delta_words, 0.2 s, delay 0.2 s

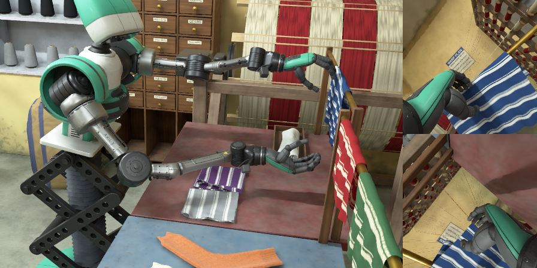R 344 538 1180, 76 -64 -14, 63 77 -12, 49, tips 15 15 124, 21 79 125, 4 79 125, -13 80 122, -28 81 109. L 395 363 1320, 75 66 -7, -63 74 22, 49, tips 15 -15 125, 21 -79 126, 4 -79 125, -12 -79 121, -28 -81 109. Base. Camera 1513, 1 39 92, 100 -3 0

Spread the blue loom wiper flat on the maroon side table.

R right 0t500500500i500500500r500500500l500500500 L left 5 down 11 away 24 tipaway 17 cw 4 tipright 5 open 1t500501500i500500500m500500500r500500500l500499500 B500500500
